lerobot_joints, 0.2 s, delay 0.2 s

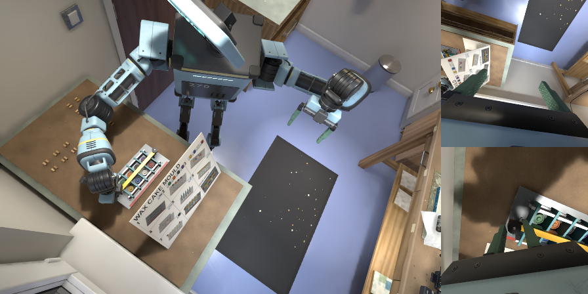R joints 85 42 -54 71 -114 100 110, 588 -367 923, 0 1 -100, -100 -2 0, 34. L joints 126 62 -54 109 -72 116 -156, 402 325 1279, 29 -17 -94, 51 86 0, 110. Torso joints 454. Base. Camera 799 -103 1974, -40 16 -90, -1 98 18
{"right_j1.pos": 84.7, "right_j2.pos": 41.5, "right_j3.pos": -53.9, "right_j4.pos": 71.2, "right_j5.pos": -113.9, "right_j6.pos": 99.6, "right_j7.pos": 110.3, "right_grip.pos": 31, "left_j1.pos": 126.2, "left_j2.pos": 62.0, "left_j3.pos": -53.7, "left_j4.pos": 108.5, "left_j5.pos": -71.6, "left_j6.pos": 115.5, "left_j7.pos": -156.0, "left_grip.pos": 100, "t1.pos": 453.8, "forward.pos": 0.0, "left.pos": 0.0, "turn_left.pos": 0.0}

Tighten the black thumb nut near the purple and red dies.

{"right_j1.pos": 85.8, "right_j2.pos": 41.8, "right_j3.pos": -53.6, "right_j4.pos": 72.0, "right_j5.pos": -113.4, "right_j6.pos": 101.1, "right_j7.pos": 110.5, "right_grip.pos": 33, "left_j1.pos": 126.2, "left_j2.pos": 62.0, "left_j3.pos": -53.7, "left_j4.pos": 108.5, "left_j5.pos": -71.6, "left_j6.pos": 115.5, "left_j7.pos": -156.0, "left_grip.pos": 100, "t1.pos": 453.8, "forward.pos": 0.0, "left.pos": 0.0, "turn_left.pos": 0.0}
